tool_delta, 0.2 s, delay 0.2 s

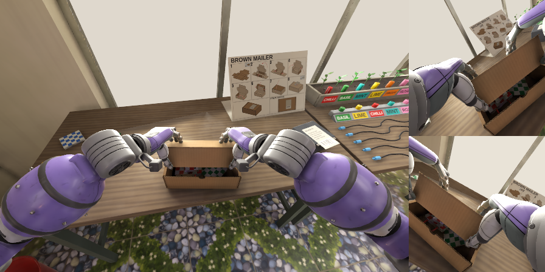R 74 395 321, -23 96 18, -24 -24 94, 76, tips 16 3 125, 21 93 127, 4 94 125, -13 92 122. L -95 395 322, 22 96 19, -23 24 -94, 76, tips 16 -3 126, 21 -92 126, 4 -96 126, -13 -93 121. Base. Head -1 45. Camera 531, 0 71 71, 100 0 0

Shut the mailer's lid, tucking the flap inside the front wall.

R498485522478494495495t499504500i500498500m500499500r500498500 L499516521523495505499t500500500i500500500m500500500r500500500
